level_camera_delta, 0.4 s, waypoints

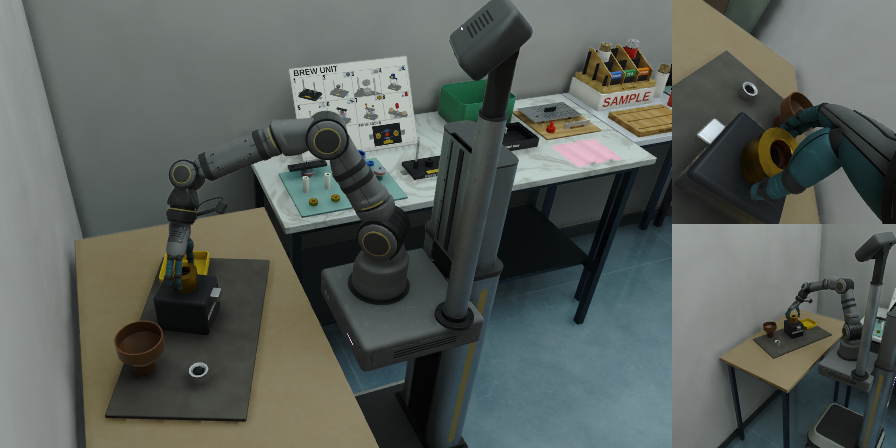R -308 915 1059, 1 100 1, -22 1 -98, 68, tips 13 -2 104, 20 79 105, 5 79 105. Base. Camera 1063, 2 59 81, 100 -3 0

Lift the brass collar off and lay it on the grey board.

R501501501500607501498t500501500i500501500m500501500 B500500500
